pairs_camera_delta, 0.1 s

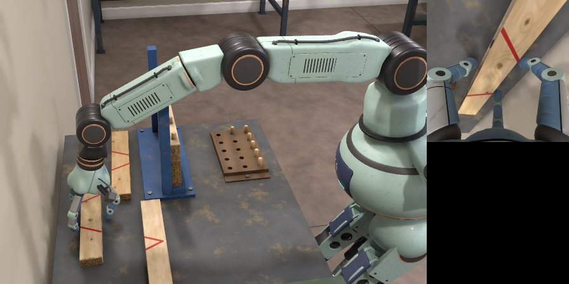R -305 174 1265, -18 84 52, -96 -5 -26, 82, tips 0 -50 146, 42 24 147, -42 24 146. Base. Camera 876, 1 -83 -56

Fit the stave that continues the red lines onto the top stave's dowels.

position x=+0 y=+0 z=+0 grip=-8 thumb thumb_x=+0 thumb_y=+6 thumb_z=+0 index index_x=-5 index_y=-3 index_z=+0 middle middle_x=+5 middle_y=-3 middle_z=+0 | base forward=+0 left=+0 turn_left=+0.0
